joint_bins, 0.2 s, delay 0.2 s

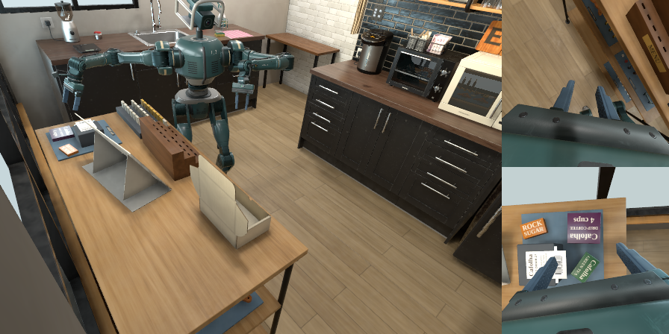R joints 103 130 -92 102 70 -79 32, 168 -712 161, 20 -37 -91, -86 -50 1, 110. L joints 96 49 -88 123 79 -78 51, 444 134 199, 37 -17 -91, -42 -91 0, 40. Torso joints 370. Base. Camera 1798 -331 875, -74 30 -60, 33 94 7

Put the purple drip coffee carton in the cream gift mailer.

126 123 129 109 145 134 77 255 128 128 128 128 128 128 128 94 128 128 128 128
